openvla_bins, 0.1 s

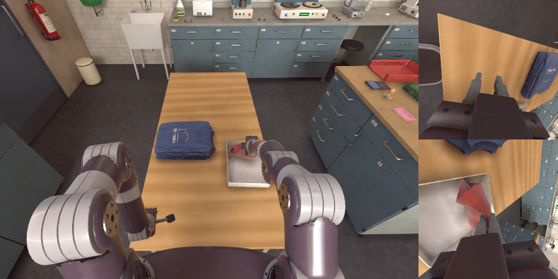R 203 29 1021, 2 -2 100, 3 -100 -2, 9. L -235 328 811, -8 24 97, 1 -97 24, 31. Base. Head 0 48. Camera 1758, 0 -67 -74

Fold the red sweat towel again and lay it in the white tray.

129 128 128 128 128 130 14 128 128 128 128 128 128 84 128 128 128 128 128
